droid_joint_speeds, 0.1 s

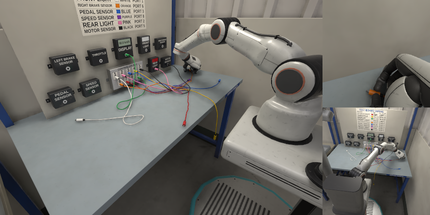R joints 27 68 47 -72 67 121, 744 -530 -2, 39 -32 -86, -63 -78 0, 0, tips 24 52 154, 27 78 156, 9 62 92, -14 59 81, -31 59 74. Torso joints 488. Base. Camera 86 584 422, 57 -64 -52, -76 -65 -2

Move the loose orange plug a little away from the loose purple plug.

[0.00, -0.04, 0.04, 0.00, 0.00, 0.01, 1.00, 0.000, 0.000, 0.000, 0.000, 0.000, 0.000, 0.000, 0.010, -0.008, 0.000, 0.000, 0.000, 0.000, 0.000, 0.000, 0.000, 0.000, 0.000, 0.00]
